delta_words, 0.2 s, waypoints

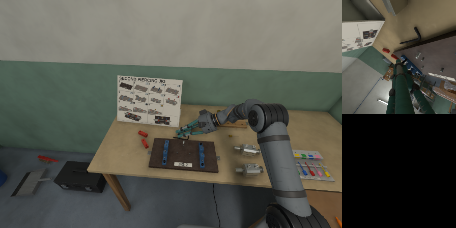R 47 625 555, -84 54 7, 54 84 -7, 16. Base. Camera 710, 0 66 75, 100 0 0

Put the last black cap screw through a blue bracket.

R left 31 up 2 near 7 ccw 14 tipleft 10 close 16 B500500500
